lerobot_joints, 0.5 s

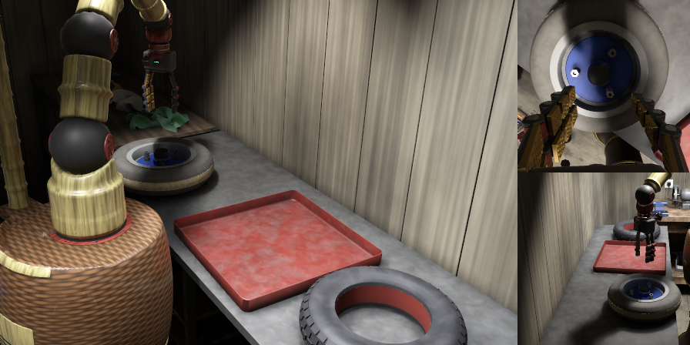R joints -33 26 15 82 0 57 10, 579 354 275, 0 0 -100, 39 -92 0, 72. Torso joints 346. Base. Camera -600 -960 849, 72 55 -42, 62 -78 3
{"j1.pos": -32.7, "j2.pos": 25.6, "j3.pos": 14.8, "j4.pos": 81.8, "j5.pos": 0.1, "j6.pos": 57.4, "j7.pos": 9.7, "grip.pos": 54, "t1.pos": 345.9, "forward.pos": 0.0, "left.pos": 0.0, "turn_left.pos": 0.0}

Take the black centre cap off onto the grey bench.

{"j1.pos": -32.7, "j2.pos": 25.6, "j3.pos": 15.0, "j4.pos": 82.0, "j5.pos": 0.1, "j6.pos": 57.1, "j7.pos": 9.7, "grip.pos": 54, "t1.pos": 303.0, "forward.pos": 0.0, "left.pos": 0.0, "turn_left.pos": 0.0}
